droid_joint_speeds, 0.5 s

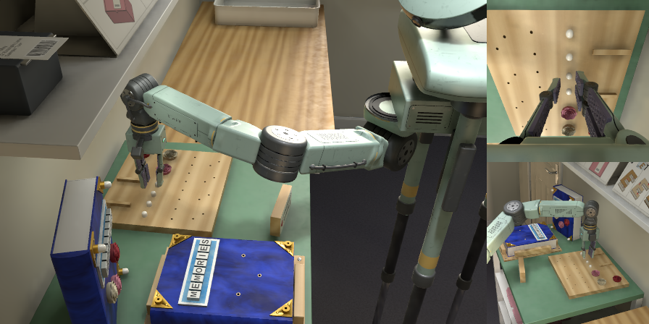R joints -47 108 88 77 73 96 -119, 807 73 77, 0 1 -100, 100 -4 -1, 26. Torso joints 600. Base. Camera 473 1080 867, 8 -81 -58, -100 -10 -1

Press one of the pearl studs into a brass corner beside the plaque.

[0.01, -0.03, 0.02, 0.02, 0.02, -0.03, -0.01, 0.78, 0.000, 0.000, 0.000, 0.000]
